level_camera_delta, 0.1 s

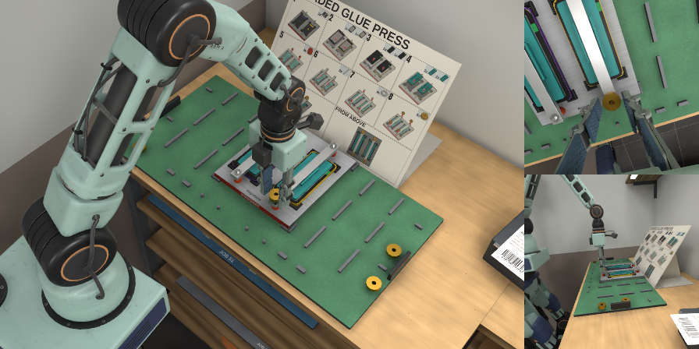R 37 1058 800, 0 100 -1, 70 -1 -72, 37. Base. Camera 1137, 1 78 62, 100 -1 0

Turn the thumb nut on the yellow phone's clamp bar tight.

R500500500501442501500 B500500500
